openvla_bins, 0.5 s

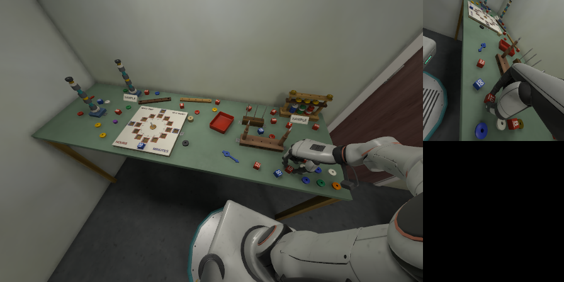R 363 122 646, -1 59 81, -70 -58 42, 8, tips 21 45 176, 22 87 178, 9 62 99, -14 57 88, -30 56 79. Base. Head 24 54. Camera 1405, 0 -59 -81

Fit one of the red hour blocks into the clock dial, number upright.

126 118 116 128 128 128 0 128 128 128 128 128 128 128 128 124 127 129 124 128 129 126 128 128 128 128 128
